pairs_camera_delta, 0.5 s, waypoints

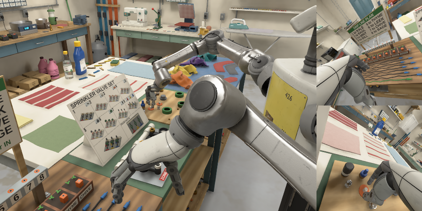R -45 -7 1511, -1 89 46, -52 -39 76, 12, tips 15 30 134, 16 71 135, 6 47 80, -11 44 71. L -16 170 518, 0 89 46, 100 -1 3, 104, tips 9 10 133, 25 -112 135, 7 -113 135, -11 -113 131. Base. Camera 1567, 1 -89 -46

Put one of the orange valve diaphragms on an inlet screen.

R: position x=+0 y=+10 z=+5 rotation rx=+0.0 ry=+0.0 rz=-0.1 grip=-2 thumb thumb_x=+1 thumb_y=+3 thumb_z=+0 index index_x=+0 index_y=-1 index_z=+0 middle middle_x=+0 middle_y=+0 middle_z=+0 | L: position x=+0 y=+0 z=+0 rotation rx=+0.0 ry=+0.0 rz=+0.0 | base forward=+0 left=+0 turn_left=+0.0
